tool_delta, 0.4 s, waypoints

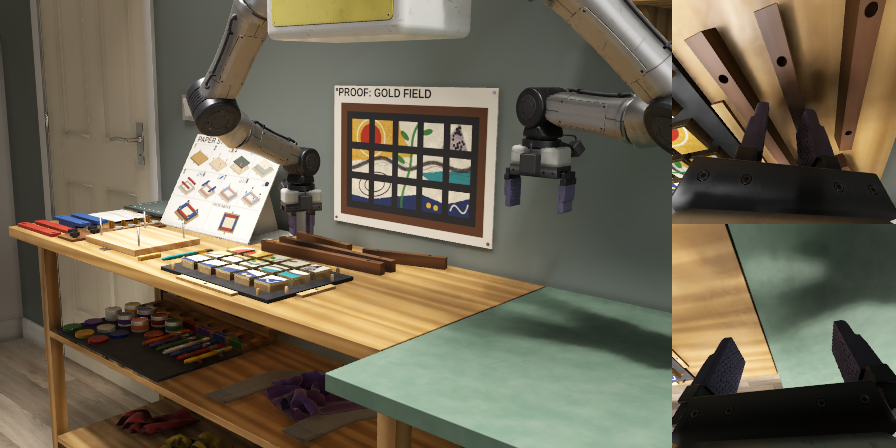R 373 228 1371, 0 100 0, 72 0 -69, 94. L -87 384 1883, 0 100 0, 95 0 32, 32. Base. Camera 446, 0 19 98, 100 0 0

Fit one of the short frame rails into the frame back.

R500500500500500500500 L519574507499501458500 B500500500
